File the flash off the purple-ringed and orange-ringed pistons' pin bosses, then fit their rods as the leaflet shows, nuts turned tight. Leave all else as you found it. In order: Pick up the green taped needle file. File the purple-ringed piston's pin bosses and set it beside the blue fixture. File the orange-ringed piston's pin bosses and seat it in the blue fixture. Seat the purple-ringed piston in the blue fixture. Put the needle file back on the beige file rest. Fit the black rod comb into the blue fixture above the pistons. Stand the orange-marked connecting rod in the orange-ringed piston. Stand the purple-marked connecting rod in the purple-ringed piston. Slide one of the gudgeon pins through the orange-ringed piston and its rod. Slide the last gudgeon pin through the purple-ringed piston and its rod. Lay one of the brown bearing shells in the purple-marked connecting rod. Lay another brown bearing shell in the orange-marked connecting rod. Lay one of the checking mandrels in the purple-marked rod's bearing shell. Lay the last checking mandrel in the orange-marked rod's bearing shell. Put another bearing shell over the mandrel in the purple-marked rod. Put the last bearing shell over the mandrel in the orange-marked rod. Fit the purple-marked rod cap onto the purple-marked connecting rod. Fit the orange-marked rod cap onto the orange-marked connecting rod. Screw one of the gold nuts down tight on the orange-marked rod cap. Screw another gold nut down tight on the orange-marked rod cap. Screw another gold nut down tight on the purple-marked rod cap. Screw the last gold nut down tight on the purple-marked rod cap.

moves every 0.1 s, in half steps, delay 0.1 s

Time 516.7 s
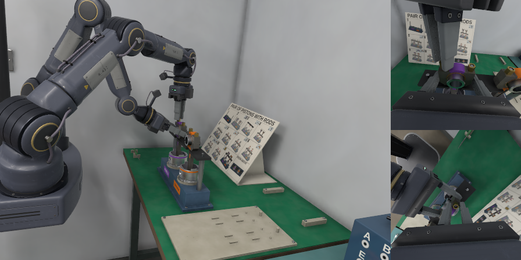C514 R489560523500600500531500595020e450491456 L493571517584542533537500407074e415473493

R500500498500384500500
R498500498500386500500
R498498498500390500500
R498498498500388500500
R498498498500386500500
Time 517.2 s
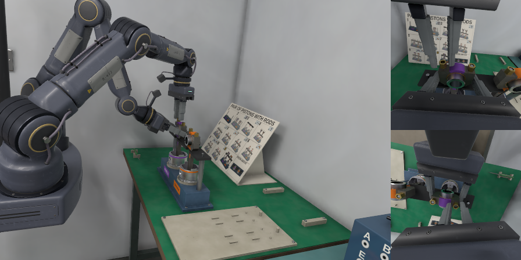C514 R489560523500600500431500573020e455492453 L493571517584542533537500407074e415473493

R498498498500388500500
R500500498500388500500
R498500498500386500500
R498498498500388500500
R498498498500386500500
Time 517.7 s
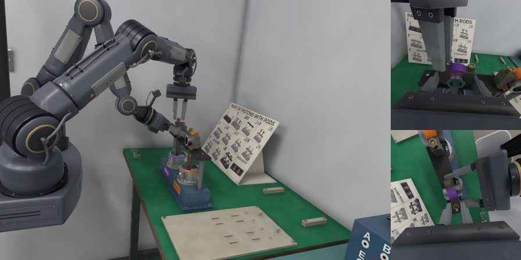C514 R489560523500600500403500474020e459494451 L493571517584542533537500407074e415473493

R498498498500386500500e523516491
R498500498500388500500
R498500498500386500500
R498498500500388500500
R498498498502388500500
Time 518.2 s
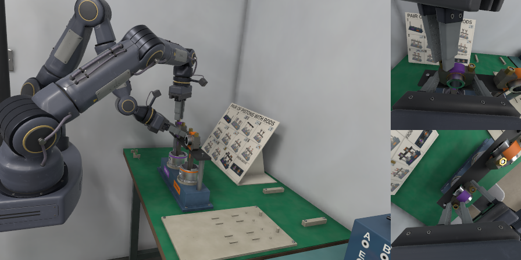C514 R489560523500600500477500403020e464497449 L493571517584542533537500407074e415473493

R498498498502388500500
R498498498500392500480
R500500498500424500500
R498500498500456500500
R498498498500482500500
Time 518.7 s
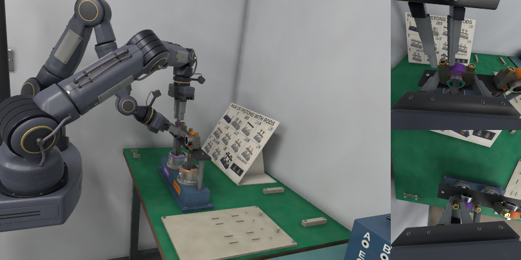C514 R489560523500600500565500424015e467499448 L493571517584542533537500407074e415473493

R498498498
hold
hold
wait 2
R498498498500548500500
R498498498500594500500
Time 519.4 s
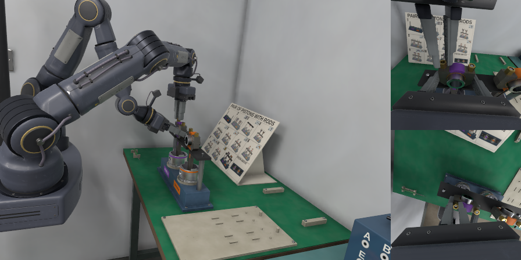C514 R489560523500600500571500430012e468500448 L493571517584542533537500407074e415473493

R498498498500612500500
R498498498500612500500
R498498498500612500500
R498498498500614500500
R498498498498612500500
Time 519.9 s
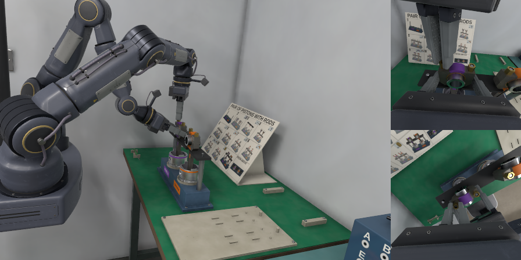C514 R489560523500600500480500402012e464496449 L493571517584542533537500407074e415473493

R498498498498614500500
R498498498500612500500
R498498498500614500500
R498498500500612500500e491498507
R498498500500614500500
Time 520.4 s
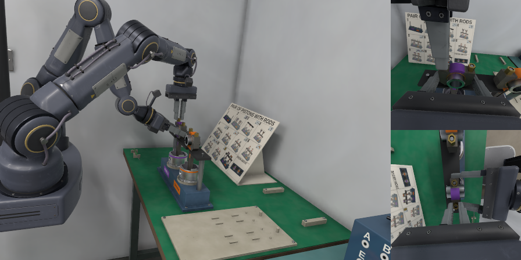C514 R489560523500600500405500470012e460494451 L493571517584542533537500407074e415473493

R498498500500614500500
R498498498500612500500
R498498498500614500500
R498498498500612500500
R498498498500614500500
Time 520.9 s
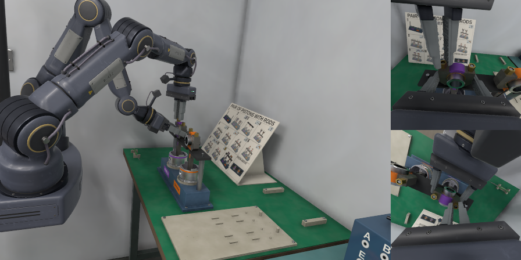C514 R489560523500600500427500569012e456492453 L493571517584542533537500407074e415473493

R498498498500616500500
R498498498500612500500
R500498498500612500500
R500498498500612500500
R498498498500612500500
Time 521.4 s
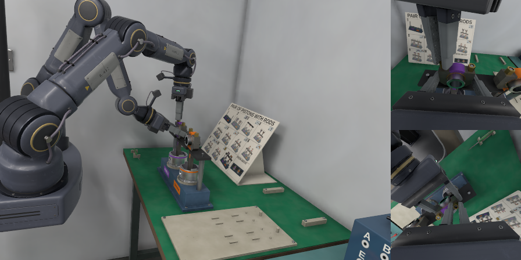C514 R489561523500600500527500596012e451490455 L493571517584542533537500407074e415473493

R498498498500612500500
R498498498500608500510
R498498498498578500508
R498498498498540500500
R498498498500518498500
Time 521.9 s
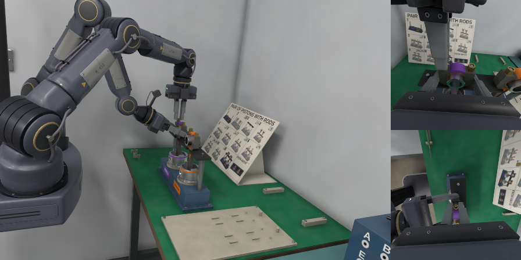C514 R489561523500600500594500534012e446490459 L493571517584542533537500407074e415473493

hold
hold
R500500498
hold
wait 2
R498498498500452500500
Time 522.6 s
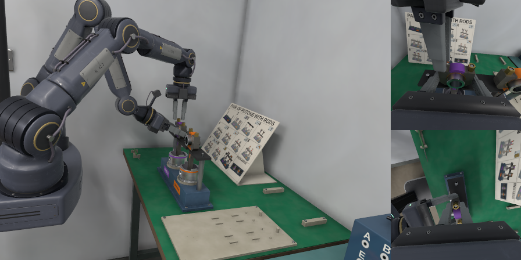C514 R489561523500600500596500527020e445490459 L493571517584542533537500407074e415473493

R498498498500404500500
R498498498500390500500
R500500498500388500500
R498498498500386500500
R498498496500386500500
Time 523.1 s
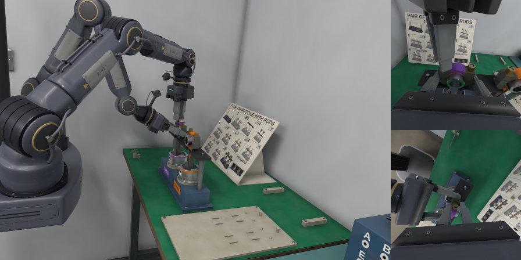C514 R489561523501600500551500586020e449490457 L493571517584542533537500407074e415473493

R498498498500386500500
R500498498500388500500
R498498498500386500500
R498498498500388500500
R498498498500388500500
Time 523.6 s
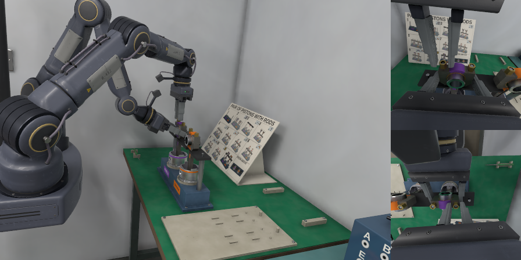C514 R489561523500600500448500585020e454491453 L493571517584542533537500407074e415473493

R500500498500386500500
R498500498500386500500
R498498498500386500500
R498498498500388498500
R500498498500386498500
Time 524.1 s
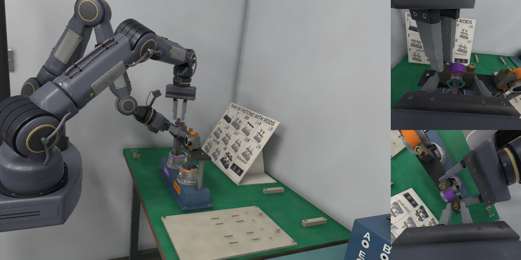C514 R489561523499600500400499496020e459493451 L493571517584542533537500407074e415473493

R498498498500386500500
R498500498500390500500
R498500498500386500500
R498498498500388500500e522518495
R498498498500388500500
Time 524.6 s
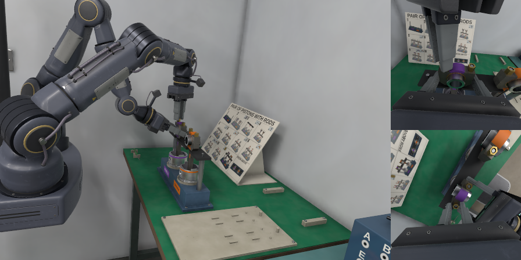C514 R489561523500600500457500410020e463496449 L493571517584542533537500407074e415473493

R498500498500388500500
R498498498500386500500
R498498498500392500480
R498500498502426500500
R498500498502460500500
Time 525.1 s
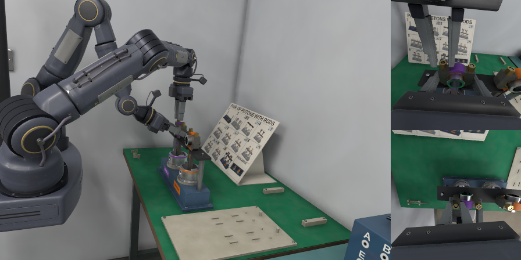C514 R489560523500600499557500418020e467499448 L493571517584542533537500407074e415473493

R500498498500482500500
R498498498500494500500
hold
hold
hold
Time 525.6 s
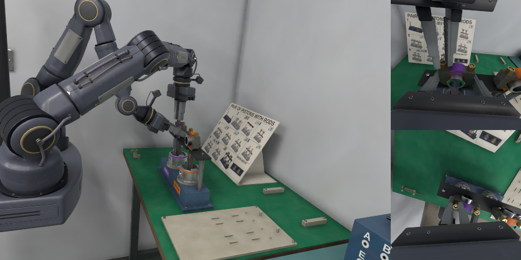C514 R489561523500600500572500430012e468500448 L493571517584542533537500407074e415473493

hold
R498498498500548500500
R498498498500596500500
R498498498500612500500
R498498498500612500500
R500498498500610500500
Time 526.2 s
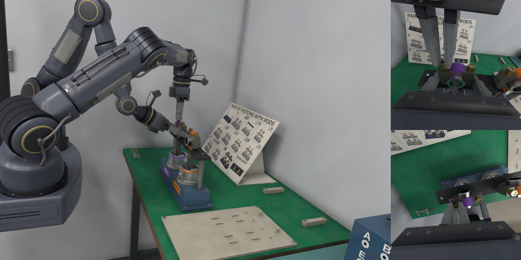C514 R489561523500600500513500401012e466498448 L493571517584542533537500407074e415473493

R500498498498614500500
R500498498498616500500
R498498498500614498500
R498498498500612498500
R498498498500610500500e491498507
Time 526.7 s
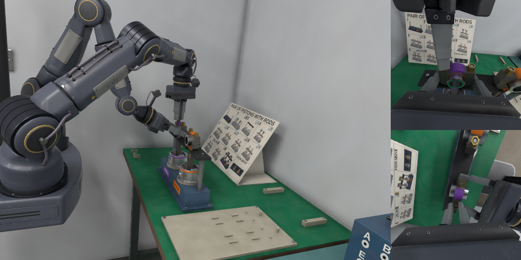C514 R489561523500600500419500442012e461495450 L493571517584542533537500407074e415473493

R498498498500612500500
R498498498500614500500
R498498498500614500500
R498498498500616500500
R498498498500614500500
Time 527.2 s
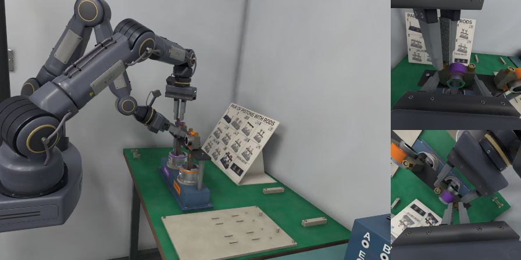C514 R489561523500600500409500542012e457493452 L493571517584542533537500407074e415473493

R498498498500614500500
R498498498500610500500
R498498498500612500500
R498498498500612500500
R498498498500614500500
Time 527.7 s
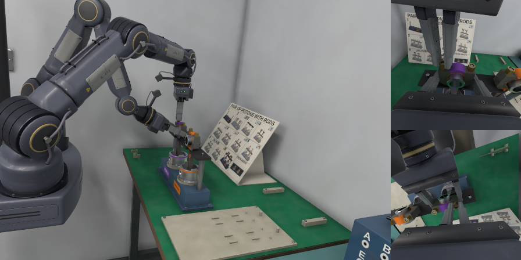C514 R489561523500600500494500600012e453491454 L493571517584542533537500407074e415473493

R498498498500614500500
R498498498500612500500
R498498498500614500500
R498498498500606500510
R498498498500576498508
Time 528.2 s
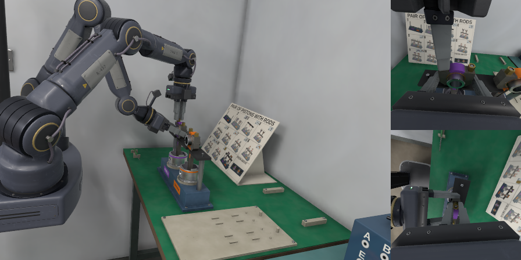C514 R489561523500600500585500553012e448491458 L493571517584542533537500407074e415473493

R498498498500540498500
R498498498500518500500
hold
hold
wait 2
R498498498500454500500
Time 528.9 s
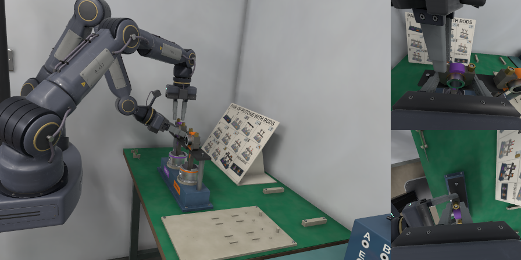C514 R489561523500600500596500527020e446490459 L493571517584542533537500407074e415473493

R498498498500406500500
R500498498500388500500
R500500498500388500500
R498498498500384500500
R498498498500388500500
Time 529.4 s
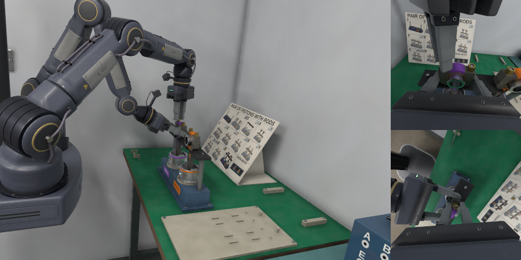C514 R489561523500600500550500587020e449491457 L493571517584542533537500407074e415473493

R498498498500388500500
R500498498500388500500
R498498498500386500500
R498498498500388500500
R498498498500386500500
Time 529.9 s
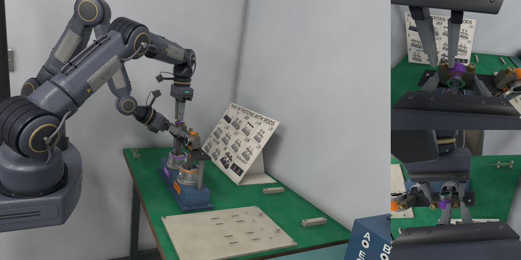C514 R489561523500600500448500586020e454492454 L493571517584542533537500407074e415473493

R500500498500384500500
R498500498500388500500
R498498498500388500500
R498498498500388500500
R500498498500386500500
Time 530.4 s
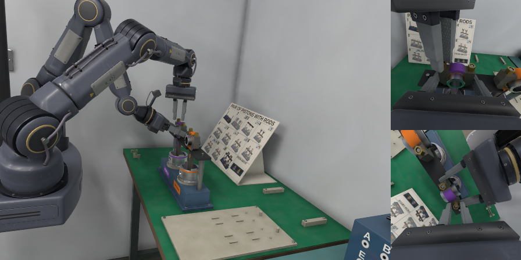C514 R489561523500600500400500496020e459493451 L493571517584542533537500407074e415473493

R498498498500386500500
R498500498500388500500e521514493
R498500498500386500500
R498500498500388500500
R498498498500386500500
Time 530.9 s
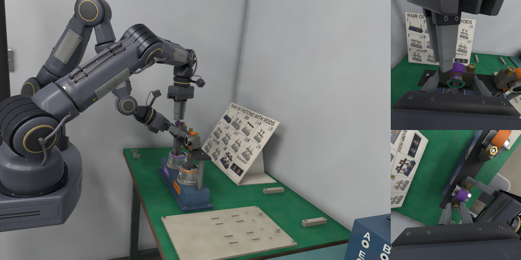C514 R489561523499600500456500410020e464496449 L493571517584542533537500407074e415473493

R498498498502386500500
R498498498502388500500
R498498498500394500480
R498500498500424500500
R498500498500456500500
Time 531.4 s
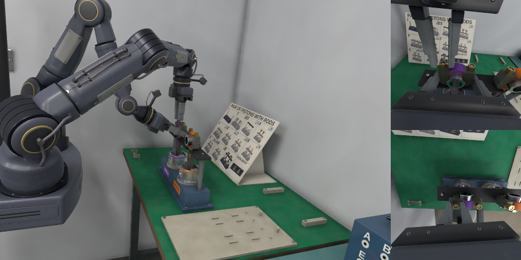C514 R489561523500600500556500417020e467499448 L493571517584542533537500407074e415473493

R498498498500482500500
hold
hold
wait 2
R498498498500546498500
R498498498500592498500
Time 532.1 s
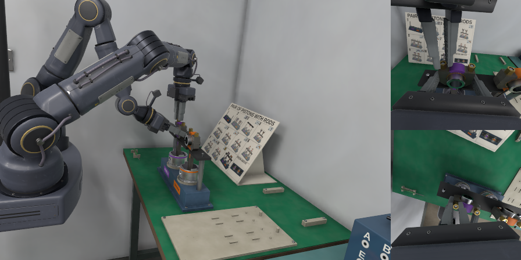C514 R489561523499600500571500430012e468500448 L493571517584542533537500407074e415473493

R498498498500608500500
R500498498500608500500e493496505
R500498498500608500500
R500498498500610500500
R498498498500612498500
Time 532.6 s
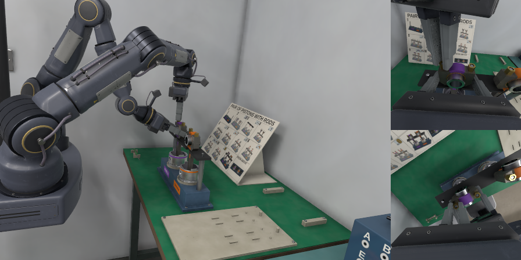C514 R489561523499600500485500401012e465497449 L493571517584542533537500407074e415473493

R498498498500610498500
R498498498500608500500
R500498498500610500500
R498498498500608500500
R498498498500608500500
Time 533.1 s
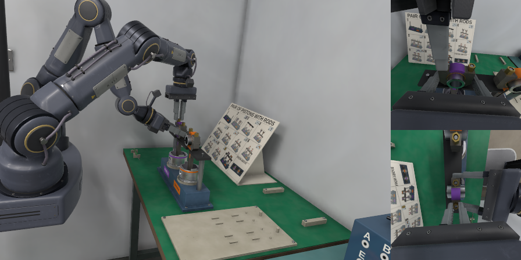C514 R489561523500600500407500464012e460494450 L493571517584542533537500407074e415473493

R498498498500612500500
R498498498500608500500
R498498498500610500500
R498498498500610500500
R498498498500610500500
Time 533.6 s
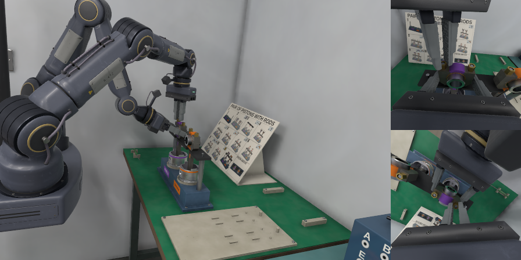C514 R489561523500600500421500562012e456492453 L493571517584542533537500407074e415473493

R498498498500610500500
R498498498500610500500
R498498498500610500500
R498498498500606500500
R498498498500602500500e491500507
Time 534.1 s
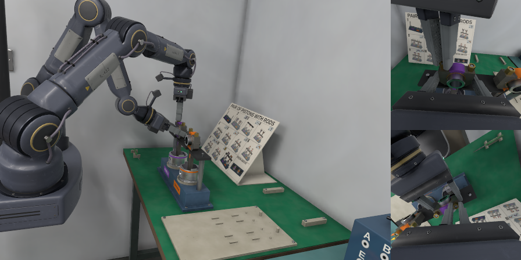C514 R489561523500600500513500599012e451491456 L493571517584542533537500407074e415473493

R498498498500600500500
R498498498500598500500
R498498498500570498500
R498498498502544498500
R498498498502534500500
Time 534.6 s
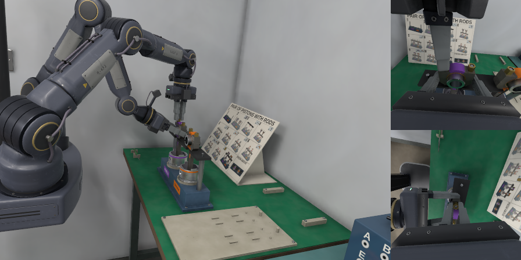C514 R489561523500600499583501555012e447490458 L493571517584542533536500407074e415473493

R498498498500532500500
R498498498500532500500
R498498498500532500500
R498498498500534500500
R498498498500534500500
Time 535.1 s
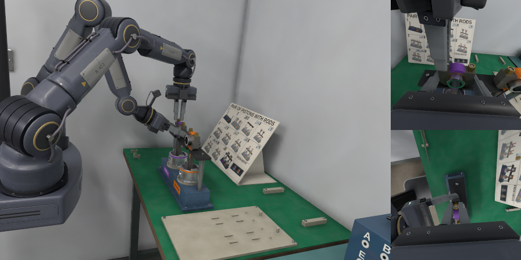C514 R489561523500600500596500527012e446490459 L493571517584542533536500407074e415473493

R498498498500532500500
R498498498500532500500
R498498498500532500500
R498498498500532500500
R498498498500532500500
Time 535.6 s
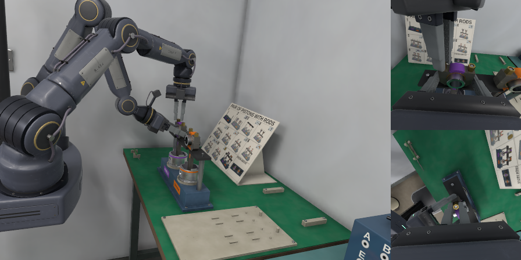C514 R489561523500600500600500497013e445490460 L493571517584542533536500407074e415473493

R498498498500530500500
R498498498500520500500
hold
hold
R498498498500500500510 L500498498500500500518
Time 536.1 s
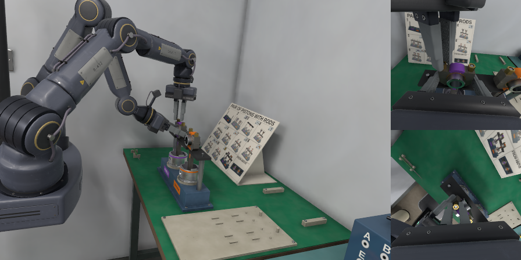C514 R489561523500600500597500477014e444491460 L493571517584542533536500407074e415473493

R498498498500500500508
hold
hold
hold
hold
R500494496 L494498499
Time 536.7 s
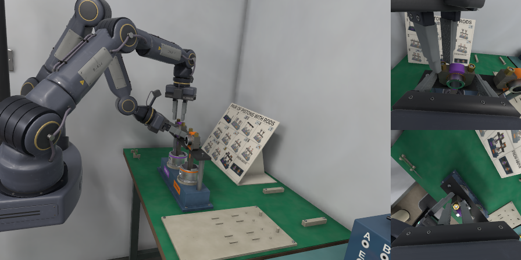C514 R489561523500600500597500477022e444491461 L493571517584542533536500407092e415473493

R499474494 L473488491
R503452490500500500538 L451474480
R507438473 L436466474
R513436456 L432466474
R518438449 L441470477
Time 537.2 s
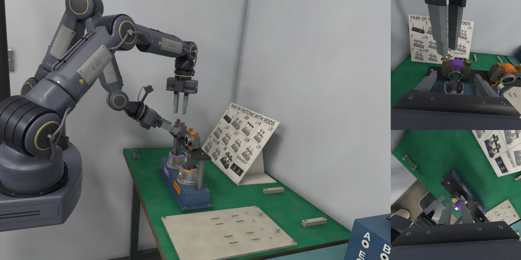C514 R490552521500600500597500477023e444488458 L484567514584542533536500407092e407468493

R520442449 L451474480
R513456460 L472486487
R507470473
R504486485
hold
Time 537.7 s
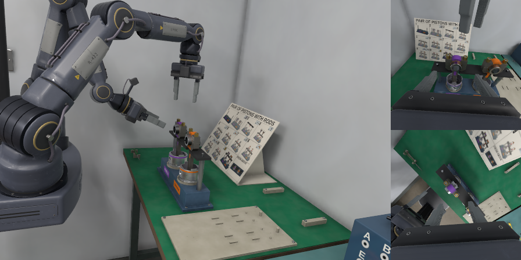C514 R494539510499600500597500477060e444482450 L474562510584542533536500407092e395464494

R498498498
hold
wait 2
L500498496
hold
hold
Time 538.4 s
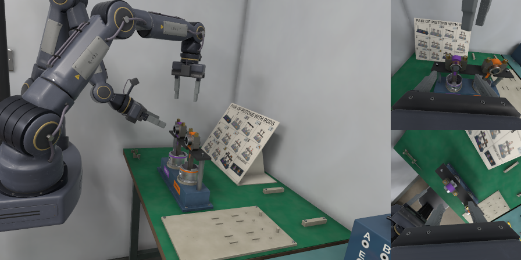C514 R495539509499600499597500477060e444482450 L474562509584542533536500407092e396464494

hold
hold
hold
hold
hold
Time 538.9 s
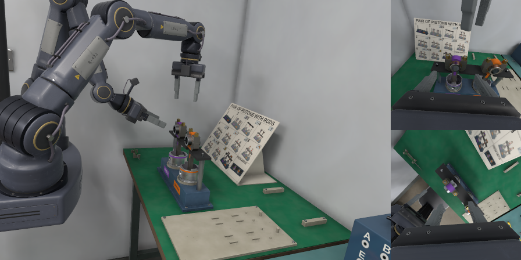C514 R495539509499600499597500477060e444482450 L474562509584542533536500407092e395464494

hold
hold
hold
hold
hold
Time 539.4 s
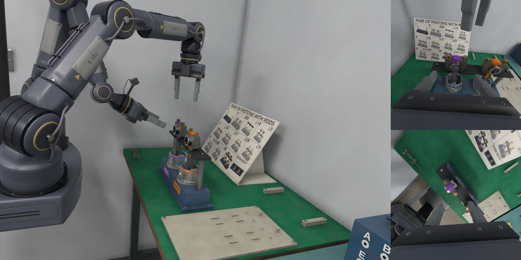C514 R495539509499600499597500477060e444482450 L474562509584542533536500407092e395464494

done
